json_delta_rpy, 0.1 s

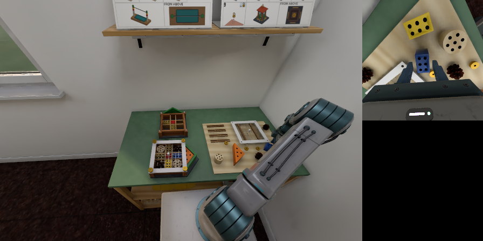R 416 -483 72, 1 0 -100, -81 59 0, 47. Base. Camera 4 144 771, 69 -5 -72, -7 -100 0

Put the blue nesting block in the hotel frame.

{"arm": {"position": {"x": 0.2, "y": -0.2, "z": -1.2}}}
